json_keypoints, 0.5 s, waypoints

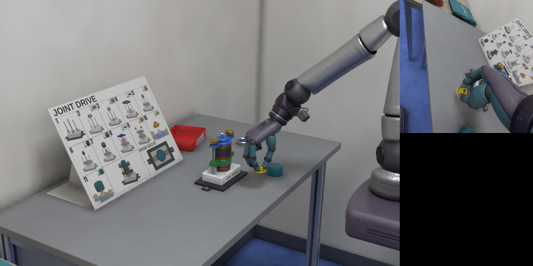R 429 74 77, 0 0 -100, 65 76 0, 10, tips 15 32 124, 24 57 125, 7 58 125, -10 43 57, -21 41 52. Base. Camera -253 1469 749, 50 -79 -35, -84 -54 0
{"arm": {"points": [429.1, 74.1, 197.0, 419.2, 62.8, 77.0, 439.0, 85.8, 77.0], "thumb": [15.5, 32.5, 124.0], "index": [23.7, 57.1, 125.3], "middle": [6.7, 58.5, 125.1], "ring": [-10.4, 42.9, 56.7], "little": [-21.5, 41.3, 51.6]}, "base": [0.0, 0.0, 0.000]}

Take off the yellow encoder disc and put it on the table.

{"arm": {"points": [425.4, 73.8, 140.4, 418.8, 66.4, 20.4, 431.7, 81.7, 20.4], "thumb": [16.6, 40.9, 121.8], "index": [23.2, 53.6, 124.3], "middle": [5.5, 53.4, 123.0], "ring": [-10.4, 42.9, 55.6], "little": [-21.2, 41.8, 51.0]}, "base": [-0.1, 0.2, 0.000]}
